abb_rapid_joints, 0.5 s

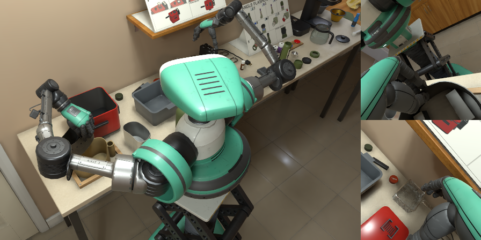R joints -64 68 108 115 96 -89 4, 324 -491 1183, 0 0 -100, 100 0 0, 96, tips 15 -12 123, 21 106 124, 4 106 125, -13 107 122, -28 104 102. L joints 105 36 -101 76 137 -115 -123, 427 173 1052, -15 -4 -99, 97 18 -16, 0, tips 16 -38 124, 22 -50 126, 4 -49 124, -12 -47 122, -27 -49 109. Torso joints 280. Base. Camera -316 622 1985, 39 -58 -72, -81 -59 3
T_ROB_R: MoveAbsJ [-64.5,68.4,107.6,115.3,96.4,-89.4,4.5], vmax, fine, tool0;
T_ROB_R: g_MoveTo 96.0;
T_ROB_R: Set_thumb [14.9,-12.0,123.1];
T_ROB_R: Set_index [21.1,105.6,124.2];
T_ROB_R: Set_middle [3.9,106.3,125.3];
T_ROB_R: Set_ring [-12.6,106.7,121.6];
T_ROB_R: Set_little [-28.2,104.4,102.2];
T_ROB_L: MoveAbsJ [105.4,35.7,-101.3,75.7,137.1,-115.1,-122.9], vmax, fine, tool0;
T_ROB_L: g_MoveTo 0.0;
T_ROB_L: Set_thumb [15.5,-38.2,123.8];
T_ROB_L: Set_index [21.9,-50.2,125.6];
T_ROB_L: Set_middle [3.9,-49.2,124.0];
T_ROB_L: Set_ring [-11.7,-46.9,121.5];
T_ROB_L: Set_little [-27.5,-49.3,109.5];
Set_torso [279.8];
Set_base [0.0,0.0,0.0];

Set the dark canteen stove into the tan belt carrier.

T_ROB_R: MoveAbsJ [-64.1,68.3,107.5,115.3,96.4,-89.6,4.5], vmax, fine, tool0;
T_ROB_L: MoveAbsJ [119.7,29.1,-119.8,88.5,134.8,-115.4,-150.4], vmax, fine, tool0;
T_ROB_L: Set_thumb [19.1,-69.8,107.9];
T_ROB_L: Set_index [18.5,-30.4,115.6];
T_ROB_L: Set_middle [4.8,-42.6,120.1];
T_ROB_L: Set_ring [-11.5,-43.6,119.8];
T_ROB_L: Set_little [-27.4,-49.3,109.5];
Set_base [-0.1,0.1,0.0];
